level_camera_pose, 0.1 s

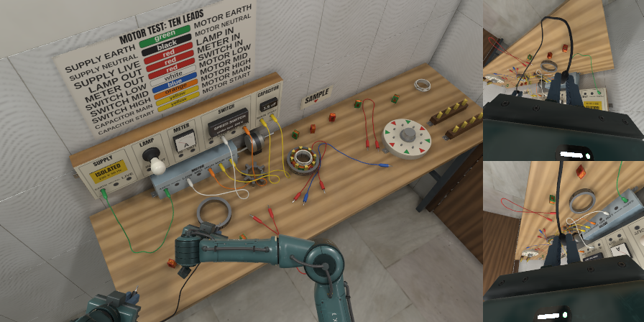R -84 1001 433, 21 81 54, -94 2 33, 12. L -289 997 256, 15 81 56, -96 -1 27, 12. Base. Camera 1288, -1 83 56, 100 1 0
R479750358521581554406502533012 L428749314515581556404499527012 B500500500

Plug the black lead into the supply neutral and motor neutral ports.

R478750357509582557401501514000 L422749315504581558400499509000
